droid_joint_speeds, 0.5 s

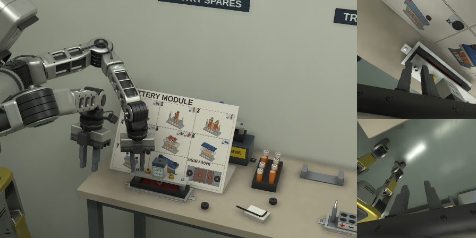R joints 117 1 -111 96 -61 78 12, 348 27 197, -5 -17 -98, 95 -30 0, 32. L joints 100 47 -120 101 -87 67 -23, 443 235 75, 0 0 -100, 96 28 0, 19. Torso joints 478. Base. Camera 842 -1295 1078, -15 88 -46, 98 18 3

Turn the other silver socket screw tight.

[0.00, 0.00, 0.00, 0.00, 0.00, 0.00, 0.00, 0.71, 0.02, 0.00, -0.02, 0.00, 0.01, -0.01, 2.09, 0.83, -0.001, 0.000, 0.000, 0.000]
